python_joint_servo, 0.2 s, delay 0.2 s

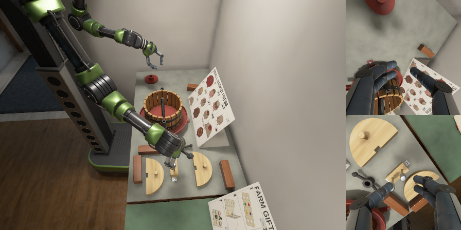R joints 34 20 63 35 -87 83, 523 -460 155, -4 -8 -100, -50 -86 9, 42, tips 0 -31 145, 12 29 147, -12 29 147. L joints -22 -33 121 -48 -41 -109, 393 165 240, 42 -7 -91, 86 36 37, 28, tips 0 23 145, 12 -22 146, -12 -22 146. Torso joints 816. Base. Camera 520 -830 950, -2 63 -78, 100 4 1
right.servo_j([0.597, 0.357, 1.104, 0.610, -1.520, 1.444])
right.gripper.move(0.042)
right.move_thumb(0.000, -0.031, 0.145)
right.move_index(0.012, 0.029, 0.147)
right.move_middle(-0.012, 0.029, 0.147)
left.servo_j([-0.388, -0.571, 2.120, -0.839, -0.722, -1.905])
left.gripper.move(0.028)
left.move_thumb(0.000, 0.023, 0.145)
left.move_index(0.012, -0.022, 0.146)
left.move_middle(-0.012, -0.022, 0.146)
torso.move(0.816)
base.move(0.000, 0.000, 0.000)

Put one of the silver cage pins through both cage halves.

right.servo_j([0.600, 0.400, 0.937, 0.620, -1.428, 1.373])
right.gripper.move(0.029)
right.move_thumb(0.000, -0.024, 0.145)
right.move_index(0.012, 0.021, 0.147)
right.move_middle(-0.012, 0.021, 0.147)
left.move_thumb(0.000, 0.022, 0.145)
